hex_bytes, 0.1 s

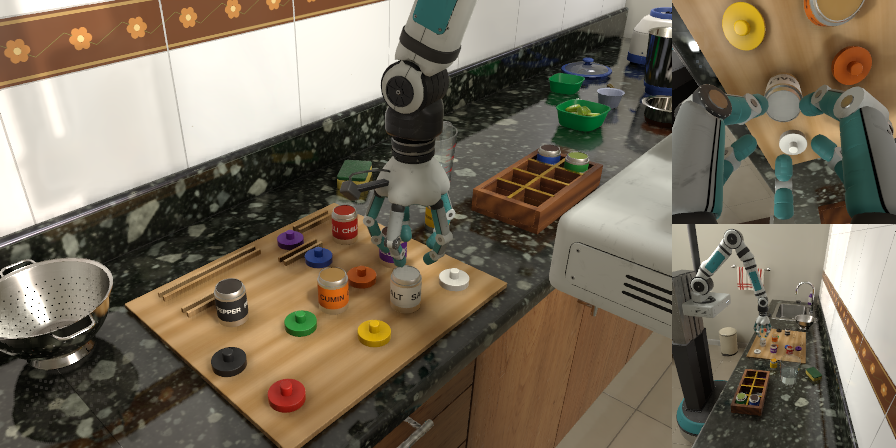R 97 494 778, 1 100 0, 51 -1 86, 56, tips 0 -36 147, 34 -11 147, 21 29 147, -21 29 147, -34 -11 147. Base. Camera 1463, -2 50 86, 100 3 0

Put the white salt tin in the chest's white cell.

8077E7810800800800A57800800800800800800800800800800800800800800800800800800
